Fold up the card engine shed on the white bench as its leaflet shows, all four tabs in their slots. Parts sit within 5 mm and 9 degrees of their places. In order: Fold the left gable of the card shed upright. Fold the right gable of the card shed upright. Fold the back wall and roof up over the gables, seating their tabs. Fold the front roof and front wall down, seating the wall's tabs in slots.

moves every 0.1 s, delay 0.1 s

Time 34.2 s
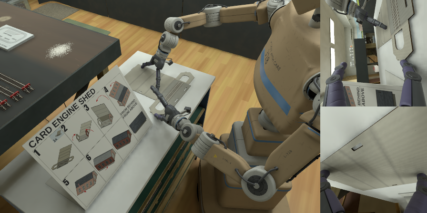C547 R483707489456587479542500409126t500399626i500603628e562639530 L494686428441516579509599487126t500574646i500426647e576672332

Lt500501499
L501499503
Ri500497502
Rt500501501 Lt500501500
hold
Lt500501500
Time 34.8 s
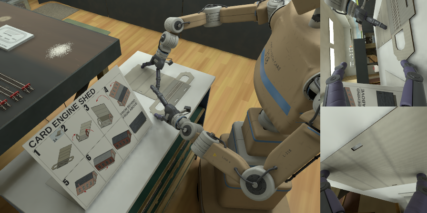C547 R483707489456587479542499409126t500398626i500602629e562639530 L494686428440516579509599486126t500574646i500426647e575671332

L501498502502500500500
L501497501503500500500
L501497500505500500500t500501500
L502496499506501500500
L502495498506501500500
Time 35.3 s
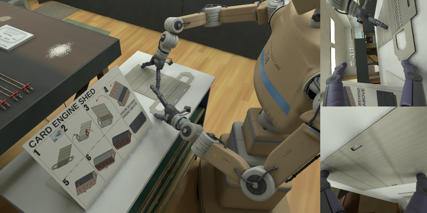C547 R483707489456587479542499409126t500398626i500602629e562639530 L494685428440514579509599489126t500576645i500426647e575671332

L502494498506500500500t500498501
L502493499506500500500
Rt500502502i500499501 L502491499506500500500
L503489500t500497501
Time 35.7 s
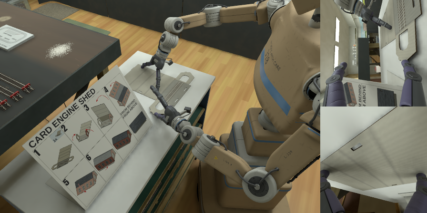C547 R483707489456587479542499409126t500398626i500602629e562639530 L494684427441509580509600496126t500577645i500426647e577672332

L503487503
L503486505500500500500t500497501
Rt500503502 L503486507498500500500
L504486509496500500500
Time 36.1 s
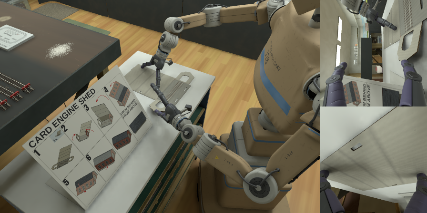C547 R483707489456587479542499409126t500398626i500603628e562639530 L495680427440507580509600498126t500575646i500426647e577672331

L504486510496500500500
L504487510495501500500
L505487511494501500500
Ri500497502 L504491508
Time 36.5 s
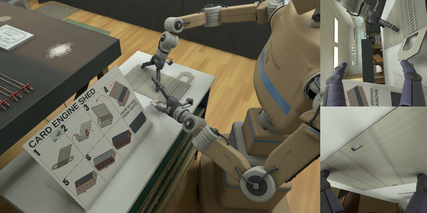C547 R483707489456587479542500409126t500398626i500603628e562639530 L496675430441513579509599491126t500574646i500426647e574669331

L502497503
L499506496
L496513491
L496515488
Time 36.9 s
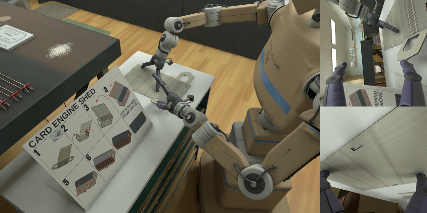C547 R483707489456587479542499409126t500398626i500602629e562639530 L496674431441516579509599487126t500573646i500426647e573669332

L497514487
L498515488t500501500
L499517490
L500512495
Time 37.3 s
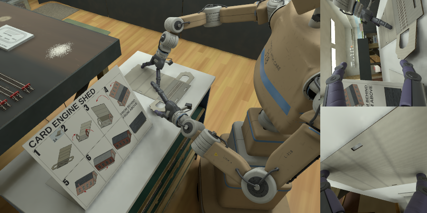C547 R483707489456587479542499409126t500398626i500602629e562639530 L495681426441515579509599488126t500573647i500426647e575669330

L501505498
hold
hold
hold
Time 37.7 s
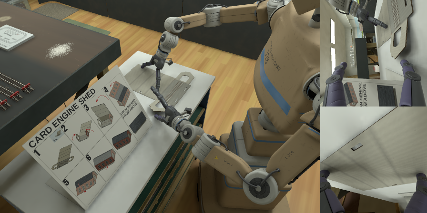C547 R483707489456587479542499409126t500398626i500602629e562639530 L495685425441515579509599488126t500574646i500426647e576670330

L502500502
L503501504
L503501508
Ri500499501 L502499510500499500500
L502495511
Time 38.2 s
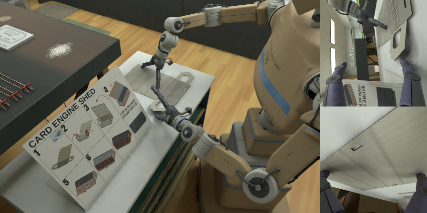C547 R483707489456587479542499409126t500398626i500602629e562639530 L495685427441515579509599488126t500574646i500426647e576671331

L503492510
Ri500498502 L503486511498500499500
L504482512496500497500
L505475516496500496500
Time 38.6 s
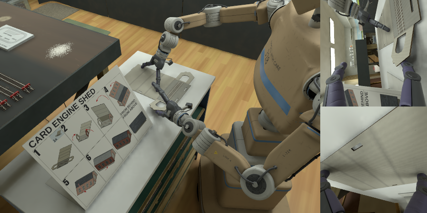C547 R483707489456587479542500409126t500399626i500603628e562639530 L496683431440517579510599487126t500575646i500426647e575671333

L508471520495500496500
Ri500497503 L512472525495500497500t500500499
L515477529496500497500e482489519
Ri500496503 L517483532496500497500t500499500e484491524
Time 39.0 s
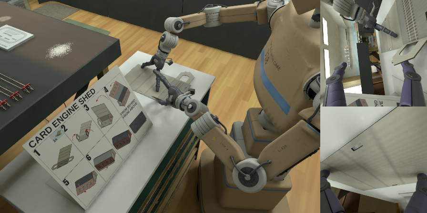C547 R483707489456587479542500409126t500399626i500603628e562639530 L499672439441525577515597480126t500575646i500426647e569668338

L519490534496500497500
L521499535
L520506532t500498501
L519514528
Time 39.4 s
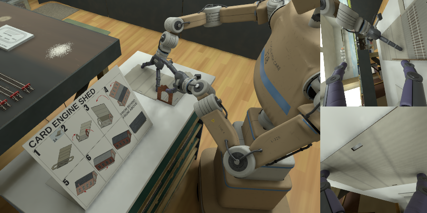C547 R483707489456587479542500409126t500399626i500603628e562639530 L506669453442531576518595475126t500575646i500426647e564666348

L517519525
L513522520
Ri500496503 L510523514
L507521508
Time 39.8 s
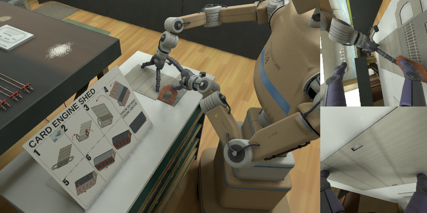C547 R483707489456587479542500409126t500399626i500603628e562639529 L512676464442531576519595475126t500573646i500426647e568671357

L505517505t500501500
L503511502
L501505501t500502499
hold
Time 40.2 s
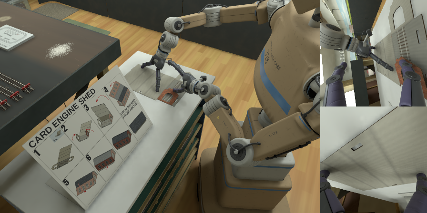C547 R483707489456587479542499409126t500398626i500602629e562639529 L514683467442531576518595475126t500570648i500426647e571673359

L500502501t500507497
Lt500509497
Lt500510496
Lt500511496
Lt500512495
Lt500512495
Ri500497502 Lt500513495
Lt500514494
Lt500514494
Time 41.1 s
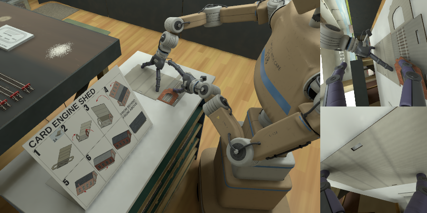C547 R483707489456587479542499409126t500398626i500602629e562639529 L514683467442531576518595475126t500570647i500426647e571673359

Lt500515494
Lt500515493
Lt500516493
hold
Lt500516493
Ri500498502
Lt500516492
hold
Lt500517492
L501503499
Rt500502502 L500494496
Ri500496503 L497483492e491493493
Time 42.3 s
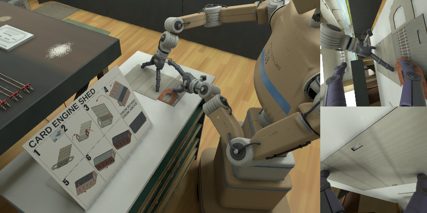C547 R483707489456587479542500409126t500399626i500603628e562639529 L514683467442530576518595476126t500573647i500426647e571673359

L493474485e487488488
L489469479t500503498
L486472475t500494503
L484479472t500488506
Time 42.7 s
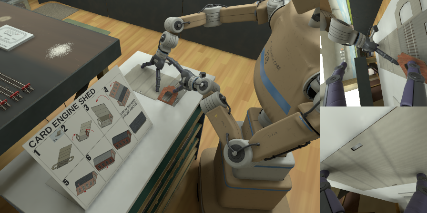C547 R483707489456587479542499409126t500398626i500602628e562639529 L511674462442531576519595475126t500588640i500426647e567669355

L485487474t500488505
L486493477t500492503
Rt500503503 L489497481
L495500484499501501500t500499501
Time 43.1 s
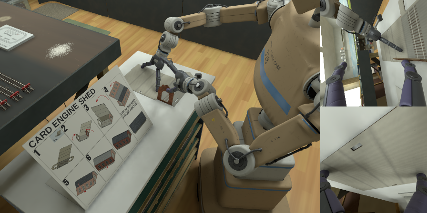C547 R483707489456587479542499409126t500398626i500602629e562639529 L505668451442531576519595475126t500575645i500426647e564666347

L513503485491505507500
L531506487483510514500
L538509491478513518500
Rt500504502 L537512496476514520500
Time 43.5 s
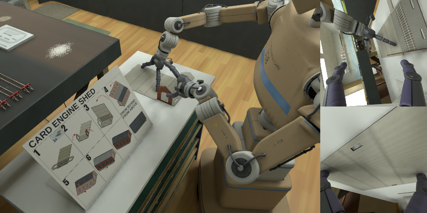C547 R483707489456587479542499409126t500398626i500602629e562639530 L509670445444535576507593463126t500574646i500426647e565664340

L533514500476514521500
L530516503475514521500
L526515506476514520500e488490510
Ri500497502 L523515508476513519500e486489515
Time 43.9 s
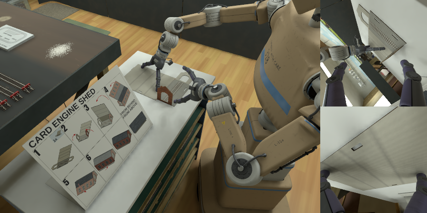C547 R483707489456587479542500409126t500399626i500602628e562639530 L523676445447545572472571436126t500574646i500426647e563662338

L520516509477513519500
L517516510478512518500
L514516511479512517500
L512516511480511516500
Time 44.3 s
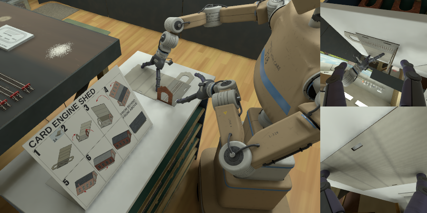C547 R483707489456587479542500409126t500399626i500602629e562639530 L531683448447554565444536425126t500574646i500426647e559658345

L509515510482510514500
L506512509486508512500
L503506506492504507500
hold
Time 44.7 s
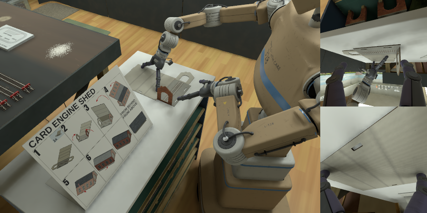C547 R483707489456587479542500409126t500399626i500602629e562639529 L535690452444558559429503429126t500574646i500426647e555655354

L501500499
Rt500502502 L501499499500500499500
L501499499
Ri500498502
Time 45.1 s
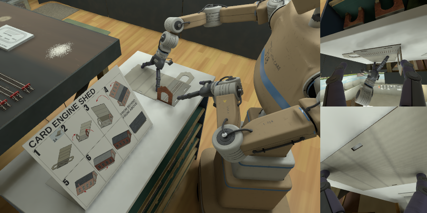C547 R483707489456587479542500409126t500399626i500602629e562639529 L535690453443559558428500430126t500574646i500426647e555655355

L500499500
L495498503
L490498506
L489498506
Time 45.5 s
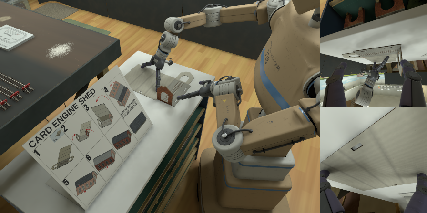C547 R483707489456587479542500409126t500398626i500603628e562639529 L534690454444559558428500430126t500574646i500426647e555655356

L492497505
L493492504e496493504
Ri500496503 L492487505e495493506
L489484507
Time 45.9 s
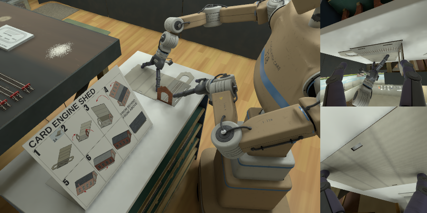C547 R483707489456587479542500409126t500398626i500603628e562639529 L530689456444559558428500430126t500574646i500426647e554653358

L486484509
Rt500503503 L483484510
L482485511500501500500
L482489511
